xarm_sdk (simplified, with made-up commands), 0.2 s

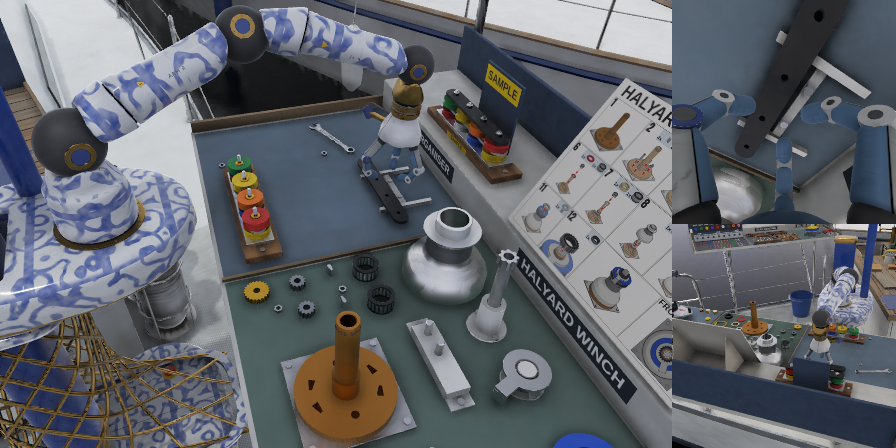R 651 -28 906, -11 1 -99, 99 -9 -11, 46, tips 0 -40 138, 23 13 133, -23 14 132. Base. Camera 178 -838 1577, 29 69 -66, 92 -38 1
arm.set_servo_cartesian([651.3, -28.4, 905.6, -173.4, 0.2, 84.6])
arm.set_gripper_position(278)
arm.move_thumb(0.0, -39.7, 137.5)
arm.move_index(23.4, 13.4, 132.7)
arm.move_middle(-23.2, 13.7, 132.2)
base.move(0.0, 0.0, 0.0)

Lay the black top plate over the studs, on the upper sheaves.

arm.set_servo_cartesian([644.4, -28.0, 883.3, -173.4, 0.2, 85.6])
arm.set_gripper_position(279)
arm.move_index(23.7, 13.5, 132.8)
arm.move_middle(-23.9, 13.1, 132.4)
base.move(0.1, 0.0, 0.0)
